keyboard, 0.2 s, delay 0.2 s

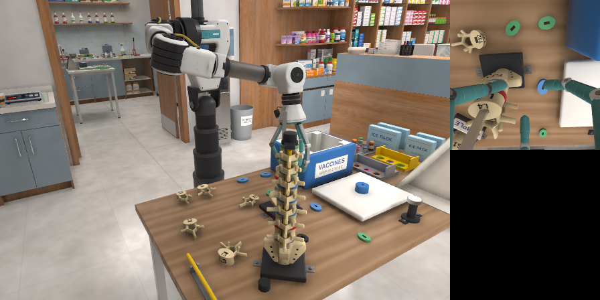R 219 421 918, 8 98 -16, 99 -9 -6, 65, tips 0 -39 200, 34 19 200, -34 19 200. Base. Camera 566, -1 36 93, 100 3 0

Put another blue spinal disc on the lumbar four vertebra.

> d13 f16 s3 i3 e13
